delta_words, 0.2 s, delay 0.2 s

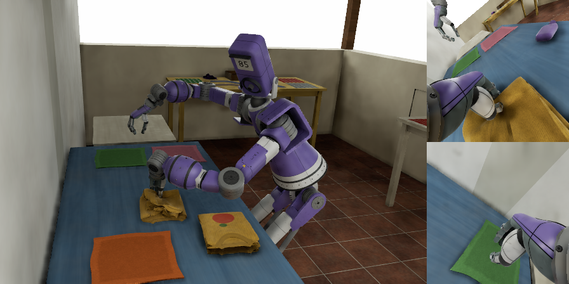R -348 592 1837, 0 100 0, -96 0 -26, 24, tips 15 28 124, 21 66 126, 4 66 125, -13 67 122. L -191 745 1443, 0 100 -2, 21 -2 -98, 0, tips 17 -44 120, 22 -59 124, 4 -59 125, -13 -56 122. Base. Camera 1560, 1 32 95, 100 -5 0

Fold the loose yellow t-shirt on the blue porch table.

R right 0t500500500i500500499m500500500r500500500 L right 1 down 4 near 4 tipaway 0t501485493i498514495m500506497r500501500
